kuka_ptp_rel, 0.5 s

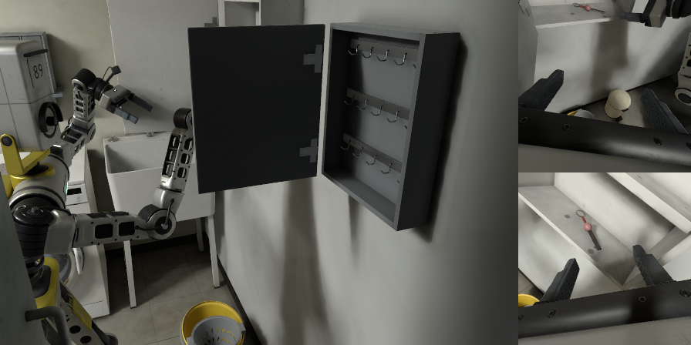R joints 71 -14 -16 83 11 -84 148, 622 33 1282, 84 42 -35, 55 -61 58, 77. L joints 86 73 -21 129 -80 89 29, 351 236 1309, 77 -40 -50, -50 -87 -7, 110. Torso joints 430. Camera 244 -1148 1667, 32 86 -39, 94 -35 0

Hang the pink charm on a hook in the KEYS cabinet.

R: PTP_REL {A1 4.32, A2 -2.39, A3 4.08, A4 -13.72, A5 7.34, A6 4.24, A7 12.09}
L: PTP_REL {A1 -0.08, A2 0.09, A3 0.04, A4 0.02, A5 0.04, A6 -0.07, A7 -0.04}
